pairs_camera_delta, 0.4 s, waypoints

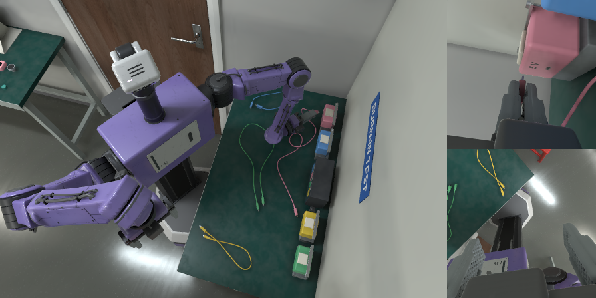R -160 182 755, 5 43 90, -76 60 -25, 94. L 407 -160 1482, 87 -46 18, 5 43 90, 7. Base. Camera 1381, -5 -43 -90

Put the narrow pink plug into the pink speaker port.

R: position x=+0 y=+0 z=+0 | L: position x=+14 y=+9 z=+25 grip=-7 | base forward=+0 left=+0 turn_left=+0.0
